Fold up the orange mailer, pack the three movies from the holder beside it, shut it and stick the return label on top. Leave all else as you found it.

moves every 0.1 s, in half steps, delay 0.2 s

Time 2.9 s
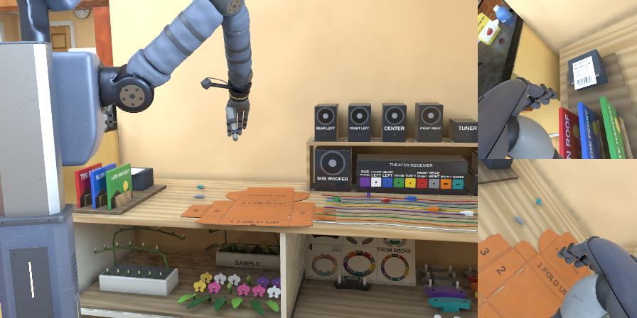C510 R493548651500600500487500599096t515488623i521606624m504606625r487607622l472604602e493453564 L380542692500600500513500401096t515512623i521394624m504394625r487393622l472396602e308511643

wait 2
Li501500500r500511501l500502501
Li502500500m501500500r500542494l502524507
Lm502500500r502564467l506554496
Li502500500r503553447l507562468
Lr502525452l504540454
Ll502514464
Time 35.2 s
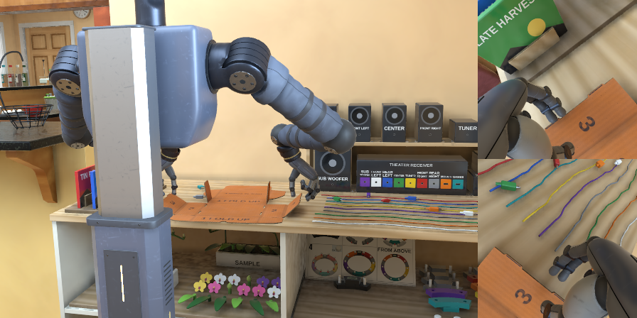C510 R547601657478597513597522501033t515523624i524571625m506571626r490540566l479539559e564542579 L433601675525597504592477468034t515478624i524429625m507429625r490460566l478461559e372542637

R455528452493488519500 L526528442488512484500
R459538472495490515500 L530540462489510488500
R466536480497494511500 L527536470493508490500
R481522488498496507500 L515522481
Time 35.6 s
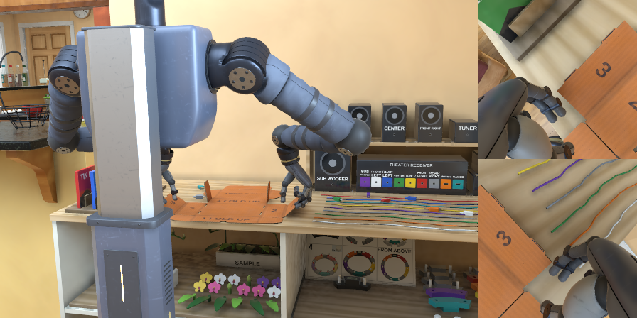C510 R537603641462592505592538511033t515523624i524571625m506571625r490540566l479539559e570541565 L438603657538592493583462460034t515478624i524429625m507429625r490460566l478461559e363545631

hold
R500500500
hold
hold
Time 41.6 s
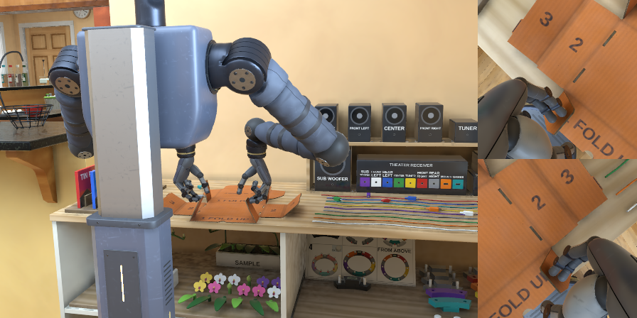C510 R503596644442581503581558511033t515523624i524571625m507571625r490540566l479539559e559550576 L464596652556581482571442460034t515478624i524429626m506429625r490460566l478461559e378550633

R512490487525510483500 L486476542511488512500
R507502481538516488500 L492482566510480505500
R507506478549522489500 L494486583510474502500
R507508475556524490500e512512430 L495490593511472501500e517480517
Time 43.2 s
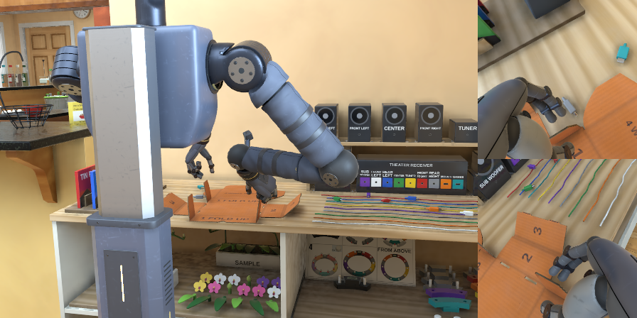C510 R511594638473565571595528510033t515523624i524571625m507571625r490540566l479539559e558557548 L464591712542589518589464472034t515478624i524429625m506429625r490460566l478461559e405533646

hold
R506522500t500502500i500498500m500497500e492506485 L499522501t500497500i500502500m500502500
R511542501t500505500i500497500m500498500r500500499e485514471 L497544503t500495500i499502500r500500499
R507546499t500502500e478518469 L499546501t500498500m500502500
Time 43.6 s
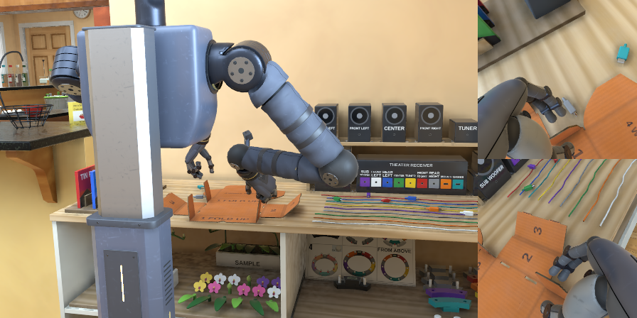C510 R511594638473565571595528510033t515523624i524571625m507571625r490540566l479539559e558557548 L464591713542589518589464472034t515478624i524429625m506429625r490460566l478461559e405533646

R501536499t500503500i500495500m500496500e476518473 L500534500t500497500i500504500m500504500
R500520500t500503500i500495500e479514479 L501520499t500497500m500504500
Ri500495500m500496500e484512485 Li500504500m500504500
Rt500503500i500495500m500496500 Lt500497500i500504500m500504500
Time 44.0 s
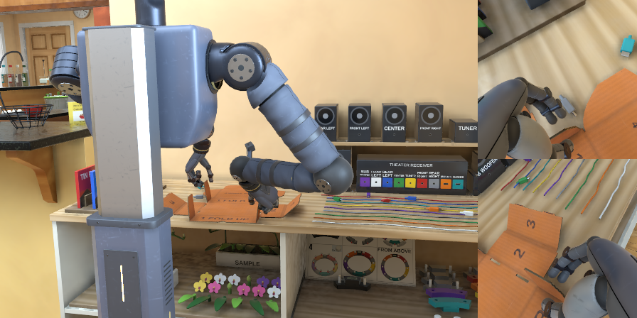C510 R512603638473565571595528510026t515526624i524566625m507568625r490540566l479539559e554561542 L464600713542589518589464472026t515474624i524433625m506433625r490460566l478461559e407535644

R497500500t500503500i500495500m500496500e489508491 Lt500497500i500504500m500504500
Rt500503500i500495500m500496500e489506491 L500500500500498500500t500497500i500504500m500504500
Rt500503500i500495500m500496500 L500500500t500497500i500504500m500504500
Rt500503500i500495500m500496500 Lt499497500i500504500m500504500
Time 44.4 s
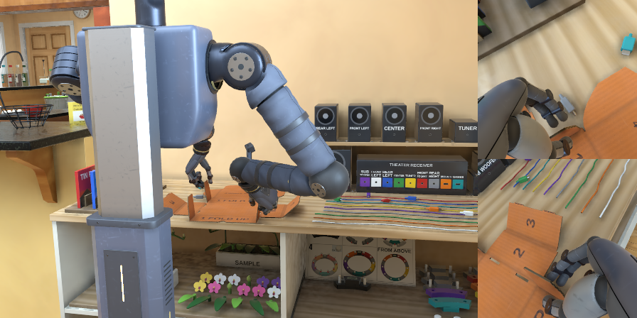C510 R512603638473565571595528510016t515530624i524560625m507563625r490540566l479539559e551563540 L464601713542589518589464472018t515470624i524437625m506438625r490460566l478461559e407536644

R499498501497500500500t500503501i500494500m500496501 Lt499497500i500504500m500504500
R501490513481500503500t500503500i500494499m500496500 Lt500497500i500504500m500504500
R501482526463500506500t500504500i500495500m500495500 Lt500496500i500504500m500504500
R502480536451500509500t500506500m500494500 Li500505500m500504500
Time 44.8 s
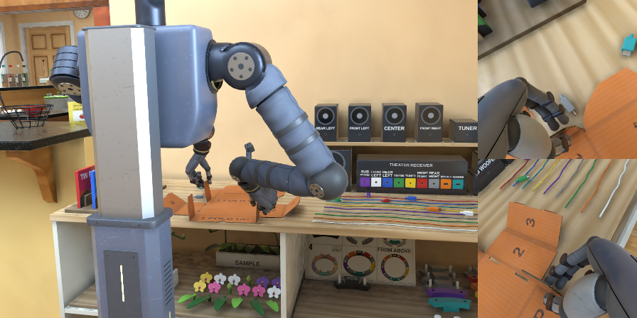C510 R512603638473567569595528510008t515533625i524554626m507558626r490540566l479539559e550563540 L464601713542589519589464473010t515467624i524442625m506442625r490460566l478461559e408536644

R502480538447500510500t500501500i499500500m500495500e487500603 Lt500496500i500505500m500505500
R503484543443500511500t500507498i498494498m499498499e488488618 Lt500496500i500505500m500504500
R503486546440498511500t502519492i497489495m499493495r500501498l500501498e478482622 L500498497503500500500t500496499i499503499m500502499
R503492548440498511500t505531486i496484493m499488492r500500497l500500497e466478618 L498496486517500498500t502483494i497508496m500506496r500499498l501500498
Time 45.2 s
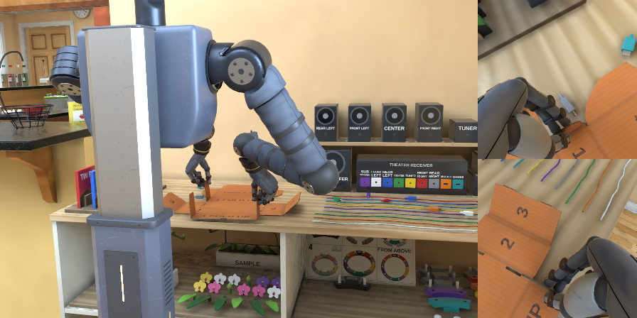C510 R513600645468585542593536497002t515535625i524552626m507553626r490540566l479539559e548564556 L464600713542589519589464473002t515464624i524447626m506447625r490460566l478461559e408536644

R501498550441500509500t506530485i496483492m499486491e464468616 L497492473533500495500t503472487i496513493m499512492r500500497
R500502548447500510500t506529486i495483492r500500497l501500498e479446612 L498490462543502491500t504468484i496515492m499515491l501499497
R500506545456500510500r500500497l501501498e491434602 L501494453547502490500i496517493m498517491r500500497e438546470
R502516538474500507500t508530486l501501498e495446569 L506500449549502489500t503472487r500500497l501500498e450562453
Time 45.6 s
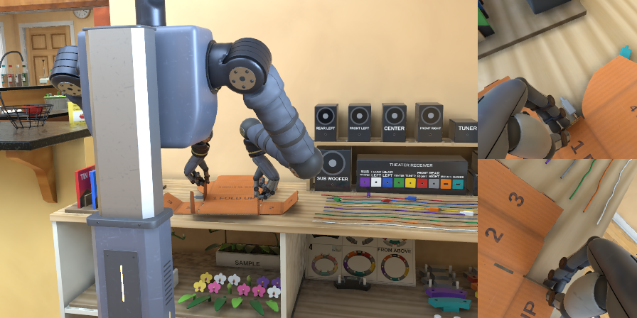C510 R513598653461592502590539481000t513538624i523551626m506553624r490540563l479539557e542559582 L463599710543584534589468468001t515462624i524446625m506446625r490460564l479461557e401539643

R500526533496500501500m500486493r500500497l500500498e497470535 L509504449549502489500m501517491l500500498e464570441
R497534530514500498500t506532485l500500498e501494504 L507506454546502488500i499518492r500500497l500500498e474568435
R494542527527500494500e505512485 L508508458540504488500e482562435
R495548521536502495500m500489495r500501498l500501498 L510508472525504491500t503472486r500499497l500499498e488538457
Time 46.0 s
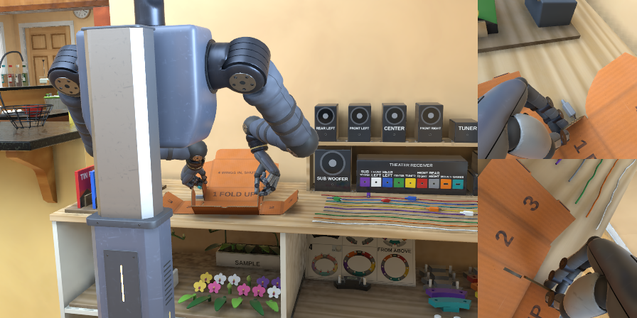C510 R514598660460591489590537476000t515536624i523549625m505551623r490540560l479540554e542547597 L462598702547564561587476457000t515461624i520447626m507446626r490460561l479460555e390550634

R495548512537502496500 L511504488e495516483
R496542504526500499500
R496536496r499501499l500501499 Lm498518490r500499498l500499498
hold
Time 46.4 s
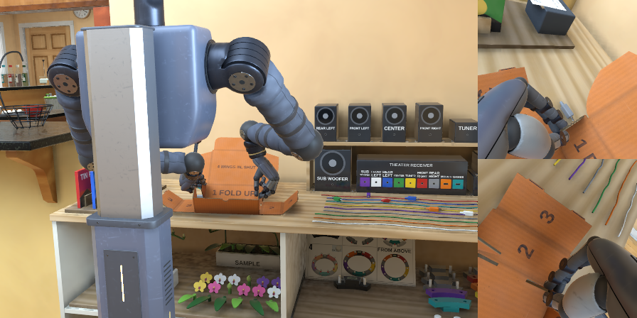C510 R515602666465593512592537485000t517535624i523547624m508551622r490541558l479541552e545549594 L462598698549552570587480454000t514461624i519447625m507446626r490459558l479459553e388559626

hold
R496528501496494504500r500501499 L505512493486496499500r499498499e509508489
R495526510493488507500 L499522490473490503500e522516480
R495524512493490507500 L501524486461492505500e526514484
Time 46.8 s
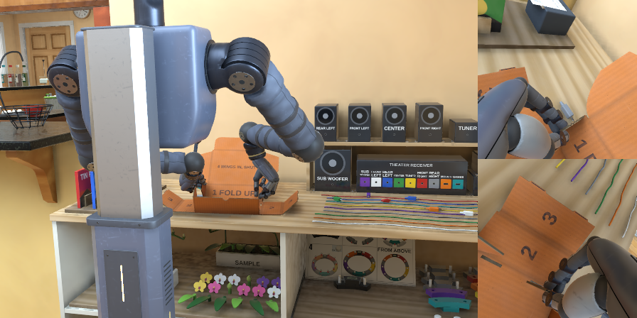C510 R514602667465593513592537487000t518535624i523547624m508550622r490541557l478542551e545550592 L461598698548552570587480455000t514461624i519447625m507446626r490459556l478458551e388559626

R498524513491496505500 L503524479453496507500
R499526514 L504528478447498510500
R499528514 L505530482450498513500t504470486i501514493
R498530513507500502500 L507532483454496514500
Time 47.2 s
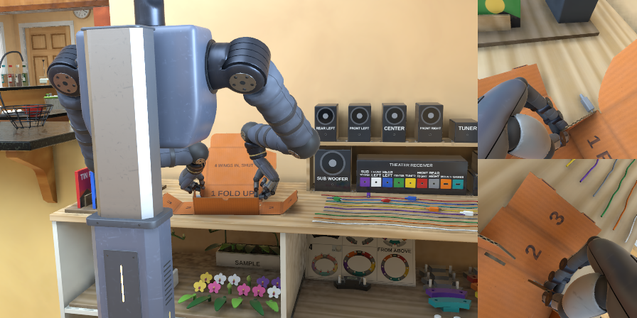C510 R514604669462593504592538489000t518535624i523548625m508551623r490542556l478542551e543548596 L460601695541572556591474468000t514462624i519449625m507448625r490457556l478458551e393561624

R499532511511500503500 L508534485461496516500i500510495m498514491
R501532510511500503500 L508536491471496515500t501469485i497504498m498512492
R501532507510500502500 L509538492479496516500
R501528504 Lt502469485i497506498m498511493
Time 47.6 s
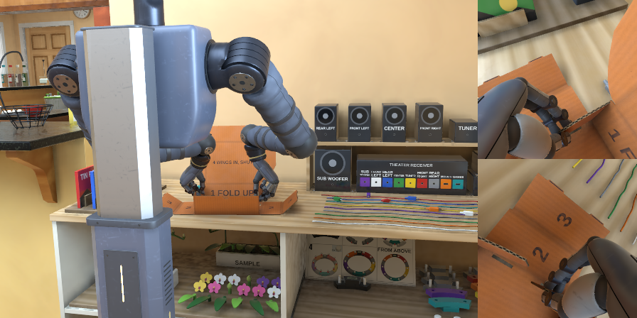C510 R514606671462592507592538490000t519535624i523548625m508551623r490542556l478542551e541548597 L460605690530589536595476479000t516464624i525451623m506451624r490457556l478458551e401558626

R501522501505500503500 Lt503469485i497508497m497513492
hold
R500518497 L501510501i498510496m496515491
hold
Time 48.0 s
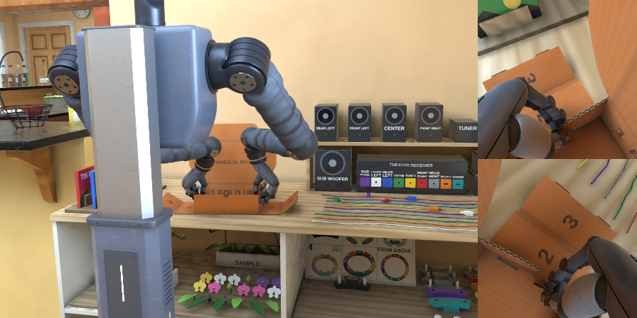C510 R514607672463592510592538492000t520535624i523548625m508551623r490542556l478542551e541549597 L460609689524592531596481482000t515462624i523449624m508449624r490457556l478458551e407557627

Rt499526490i497489495m497492496r500501499
R500514497t499509498i499496499m499497499r500501500 Li497509497m498514492
R500508497t500499500i500501500m501501500r500499500
R500502497t500498500i500502500m501502500r500499500
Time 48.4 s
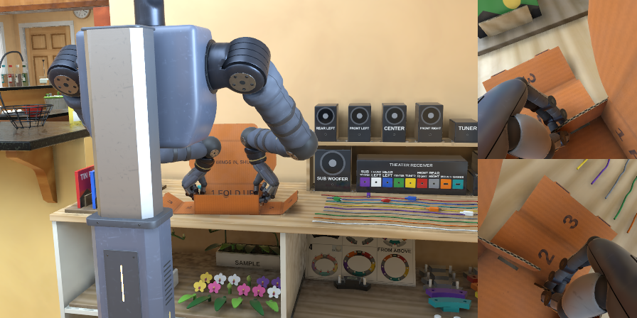C510 R514607673463592510592538492000t520535624i523548625m507551623r490542556l478542551e541549596 L460609689524592531596481482000t515462624i525449625m507449624r490457556l478458551e407557627

R501490499t500497500i500505501m501504500 Li497509496m499512493
R502464496507496502500t500498499i500505500m501505500
R502438493511488503500t498490499i503522499m501514501r500499502l500498504
R501426489514482504500t496484499i501530497m500518502r500499506l500499503
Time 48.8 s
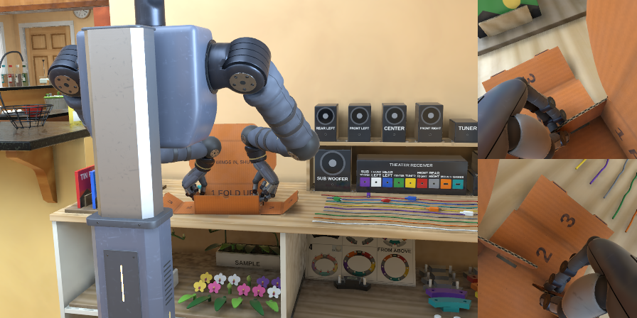C510 R514605672462592511592539493006t519530625i522549625m508553623r490542556l478542551e542549596 L460609689524592531596481482000t514462624i523449625m506449624r490457556l478458551e407557627

R499430487517478504500t496490500i501521500m499516502r500499505l501498506e544482477 Li498510495m499513492
R499454490521472508500t497497500m498509502
R500478492525466513500r500500502l500500503
R500492492530462516500r500500502l500500502 Lt504470485i498509496m501511494
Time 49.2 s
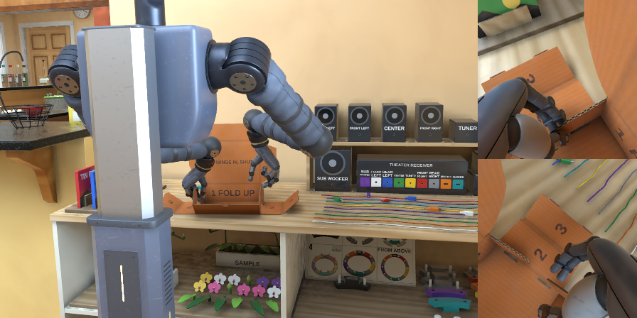C510 R514590670457589516590541511041t516517624i524575624m508571625r490540561l479540556e551547591 L460609689524592531596481482000t514462624i523449625m505449624r490457556l478458551e407557627

R500496492533458519500i500499500m499501500r500500502l500500502
R502496493536456519500r500500502
R502496493536458519500r500500502
R499500493536460519500r500500502
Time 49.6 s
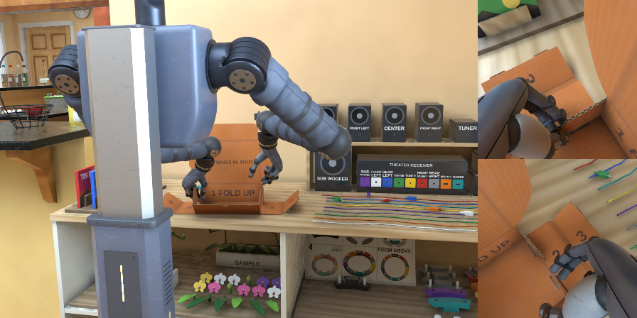C510 R513587668442579520577545546039t515519624i524574625m507574625r490540564l478539559e560546578 L461609689524592531596480482000t514462623i524449624m505449624r490457556l478458551e407557627

R502502493539464519500
R503510492546470518500e525492440
R502518490549476518500
R502518493537484515500
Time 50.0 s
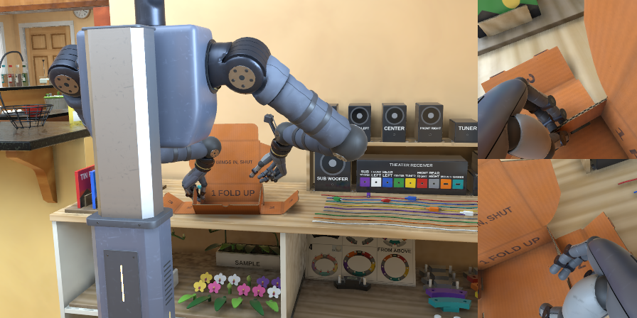C510 R513586666426564521553535577039t515519624i524574625m506574625r490540566l479539559e568545564 L461609689524592531596480482000t514462623i524449624m505449624r490457556l478458551e407557627

R501510499522492510500
R497506500515494508500
R497506500515494508500
R496506498515494508500
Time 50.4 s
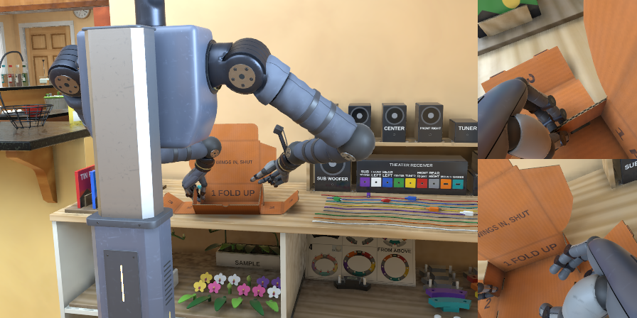C510 R512588665418551527541519589039t515519624i524574625m506574625r490540566l479539559e570543557 L461609689524592531596480482000t514462623i524449624m505449624r490457556l478458551e407557627

R499508501514496506500e507486510
R501510504514496504500e488520492
R500508503515494505500e462560470
R496506498522492510500e433588455
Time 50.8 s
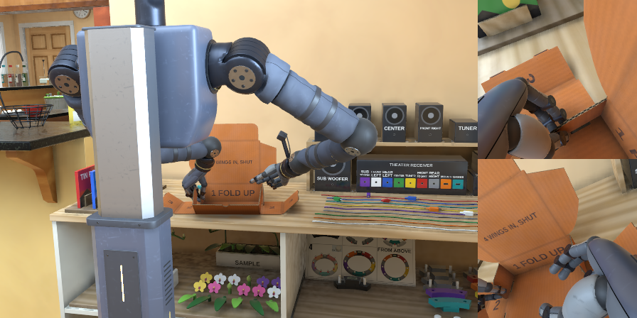C510 R512589665415544529537511592039t515519624i524574625m506574625r490540566l479539559e572540559 L461609689524592531596481482000t514462623i524449624m505449624r490457556l478458551e407557627

R496502498526492511500
R496504498526492511500
R496504501528490510500
R493502501532490512500
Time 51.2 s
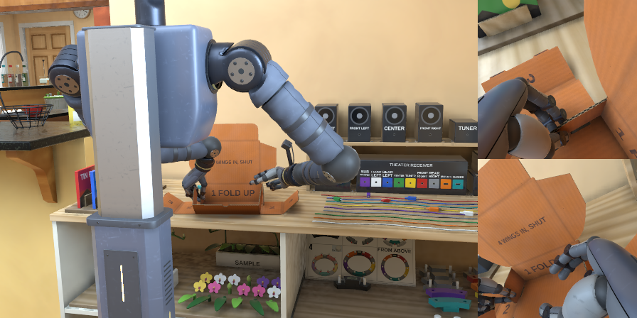C510 R511589665411533530531498595039t515519624i524574625m506574625r490540566l479539559e560556551 L460609689524592531596480482000t514462623i524449624m505449624r490457556l478458551e407557627

R492500500532490515500
R494500500519494510500
R497500500507498502500
R500500500
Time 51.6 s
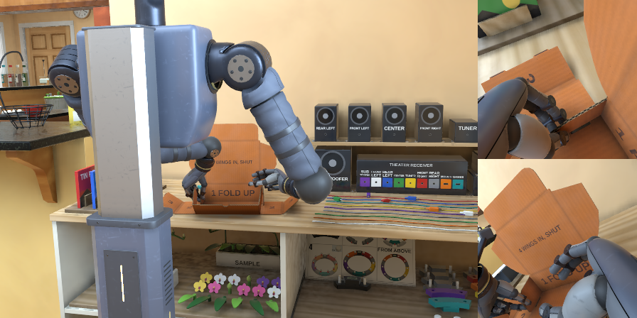C510 R509589664406518529525479595039t515519624i524574625m506574625r490540566l479539559e543568551 L460609689524592531596480482000t514462623i524449624m505449624r490457556l478458551e407557627

hold
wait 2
R500502503
R501502504
R500502503
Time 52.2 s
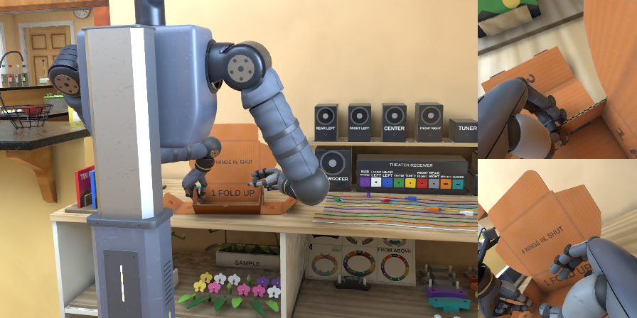C510 R509589664406518529525478594039t515519624i524574625m506574625r490540566l479539559e542568552 L461609689524592531596480482000t514462623i524449624m505449624r490457556l478458551e407557627

hold
hold
hold
R503518497500498500500 L501502504487502501500
R506534495 L502496509477502502500
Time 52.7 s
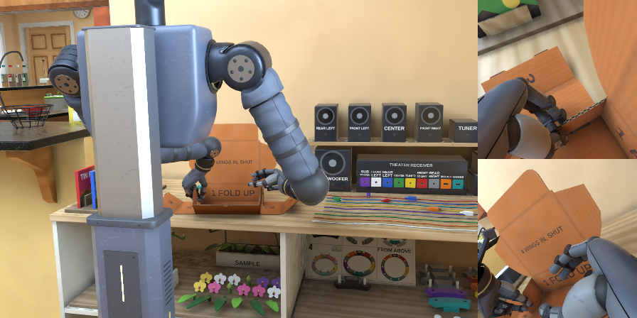C510 R509589664406518529525478594039t515519624i524574625m506574625r490540566l479539559e542568552 L461609689524592531596480482000t514462623i524449624m505449624r490457556l478458551e407557627

R507540496500498500500 L504492510474500501500
R506536497 L504492510476500503500
R505522503500498500500
R502508511 L501502501
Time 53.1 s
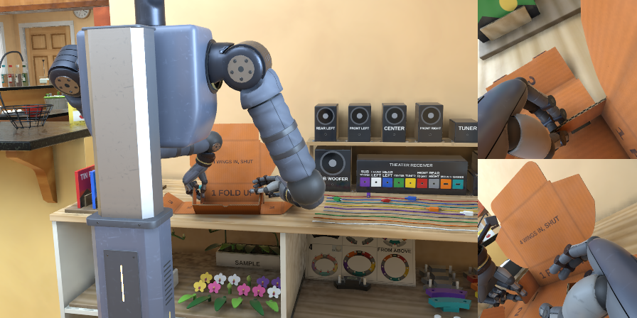C510 R510596663406518528524478595039t515519624i524574625m506574625r490540566l479539559e539569553 L461607691523596518597479485000t514462623i524449624m505449624r490457556l478458551e410554630

R502502523 Lt504470485i497511496
R500500533t498501500 L500506500497500500500
R501500540t497501500
R503504543t496501500
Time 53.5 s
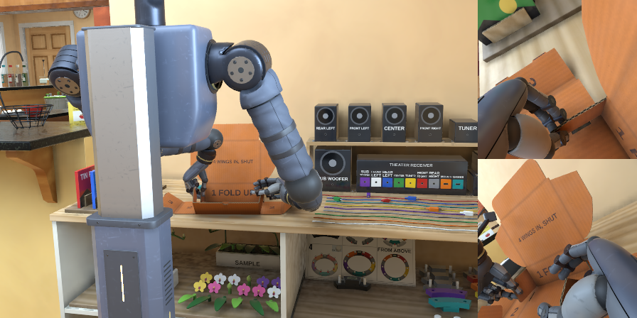C510 R511597666405517527523478595040t517519624i524574625m506574625r490540566l479539559e538569557 L461606691523596514597480485000t515462623i525449625m505449624r490457556l478458551e412552631

R503508543497500500500 L500510497504502499500
R502514541494500500500t495501500 L500514494513502499500
R501518537490500501500 L499518490519500497500e477520486
R500520530486500502500t495502499 L502520490519500497500e477520486
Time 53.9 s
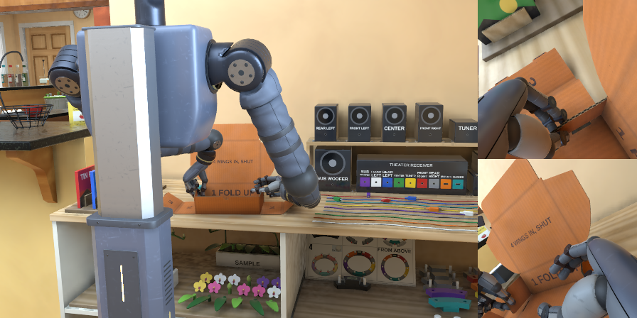C510 R511598675405518527523480595040t517519625i524574625m506574625r490540566l479539559e537568567 L461607691523596517597480485000t515462624i525449625m505449624r490457556l478458551e411552631

R499524520487502501500 L502518493513502499500
R498526510 L502512496507502499500t502476490i497508497m500508496
R498524504497500500500 L503504500t501492497i499503499m500503498
Rt494500500 L501500501t500501500i500499500m500499500
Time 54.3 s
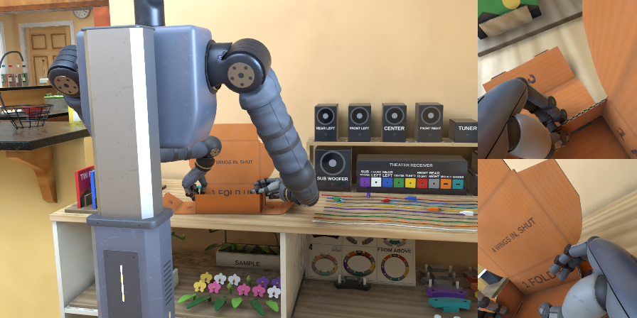C510 R511600680405519526523487596038t516520624i524574625m507573625r490540566l479539559e536566574 L460609689524593529596481482000t515462624i525449625m505449624r490457556l478458551e407556628

Rt493500500m498502500 L503494503t500502500i500498500m500498500
R497522500496500501500 L501486501t499503500i500496500m500497500
Rt492501499m498503500 L499462499496508498500t499503500i500496500m500496500
Rr500500501 L496438496492516497500t500511500i500487499m500486500r500502504l500501504
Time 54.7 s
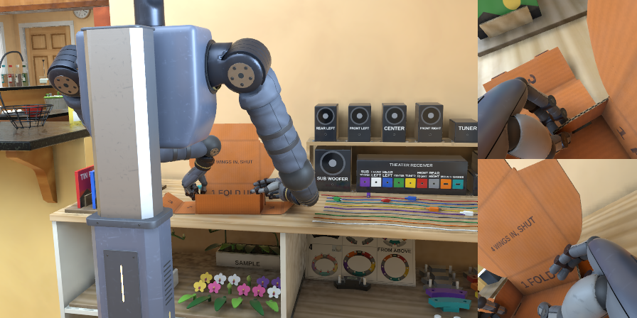C510 R511600681405519526523487596039t517520625i524574625m508573625r490540566l479539559e536566575 L461608689524592530596480482002t516465624i525447625m505447625r490457556l478458551e406556628

Rt492501499m497503501 L495432491490524495500t500519500i500483500m501480501r500501504l500501503
R500522500t491500500 L493438490490528495500t500519500i499481500m501482500r500502507l501502506e457486517
Rm496502501 L479462489497536503500i499484500m501484500r500500504l500500503
R501522499r499500500 L465486491504544510500i499490500m501491500r500500504l500500503
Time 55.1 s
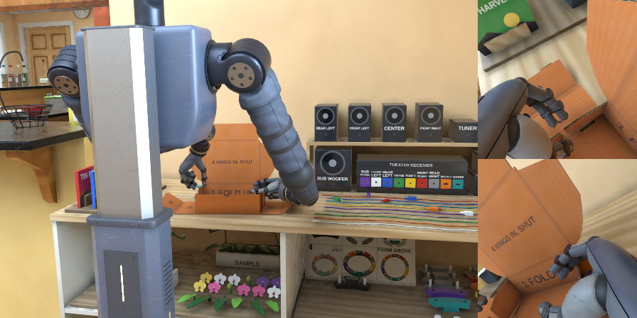C510 R511600681405520525523487596038t517521624i524574625m508574625r490540566l479539559e536566575 L460594686531593521592476470031t515478624i525433625m505432625r490458559l478459554e401555630

Rt491500499 L448502490508552515500r500500502l500500502
Rm495501500 L438502494510556515500r500500502
L432502496510556515500
L431504497509556516500r500500501l501500501e389466489
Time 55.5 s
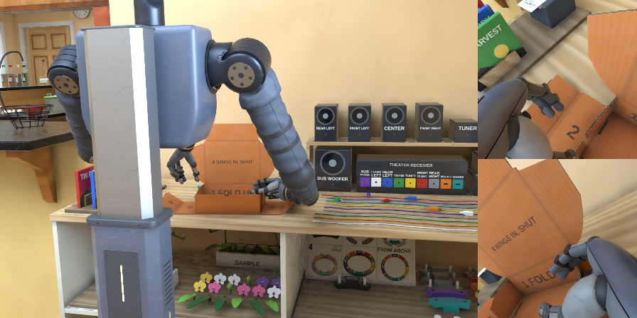C510 R511600681405520525523487596039t515520625i524574625m507574625r490540566l479539559e536566575 L450590683529595514578485439052t515487624i524420625m506420625r490459564l478460558e386554631

L431518497505558514500r500501501e389458484
Rr501500500 L429534496502560514500e392458473
L424550490499562514500r500501501l500501501e397456463
L420556488499560514500e406450461
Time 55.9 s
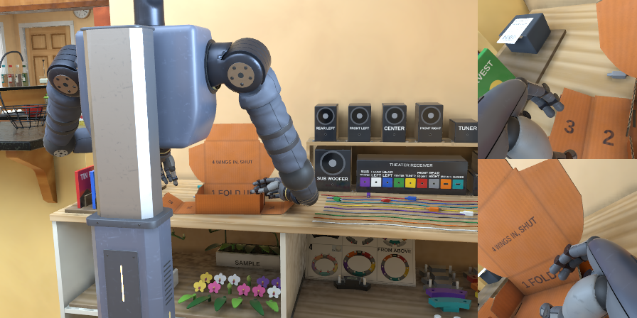C510 R511600681405520525523486596039t514520625i524574625m506573625r489540566l478539559e536566575 L435593681524597508546496411052t515487624i524420625m506420625r490459565l479460559e362547628

Rm496503501 L426552489499552511500e423452464
L440542492498542510500
Rt493500499 L466526498500524506500
Rt494500499 L490510504
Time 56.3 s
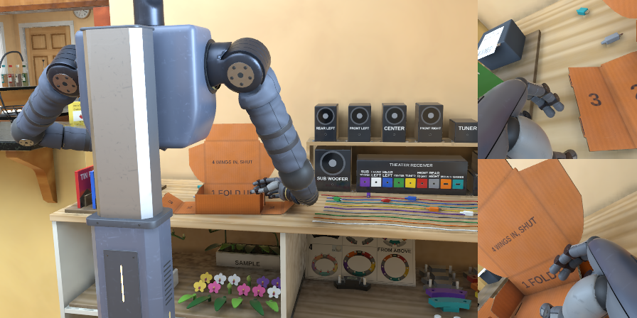C510 R511600681405520525523486596039t514520624i524574625m506574625r490540566l479539559e536566575 L417603677516599500506499400052t515487624i524420625m506420625r490460566l478461560e342537620

Rm497502500
hold
Rr499500501
hold
Rm497503500 L504504507
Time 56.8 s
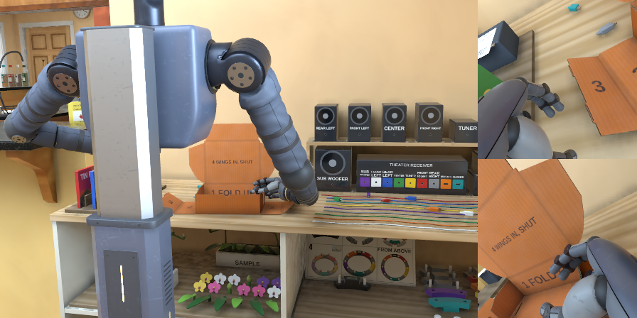C510 R511600681405520525523486596038t514520624i524574625m506573625r490540566l479539559e536566575 L414605677514599499499500400052t515487624i524420625m506420625r490460566l478461560e338534618

L504506510
Rt494499500
Rt495499500
L504502504
Rr501501500
Rm498503500 L504504504
Rt495499499 L508518503497502497500
